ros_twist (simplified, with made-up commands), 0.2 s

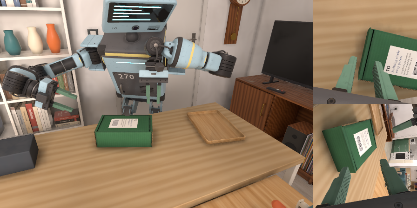R 563 -143 165, -16 90 -41, -7 40 91, 50. L 502 173 174, 25 4 -97, 17 -99 1, 28. Base. Camera 1199 280 494, -89 -12 -43, -14 99 2

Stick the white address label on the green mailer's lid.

finished: true
